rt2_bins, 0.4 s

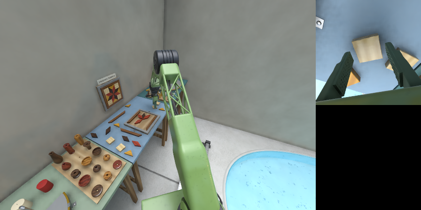R 966 11 29, 0 1 -100, 100 6 0, 62. Base. Head -12 36. Camera 26 176 721, 79 -17 -58, -21 -98 0

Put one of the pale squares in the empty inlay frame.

0 127 128 117 128 128 127 104 128 128 128 128 128
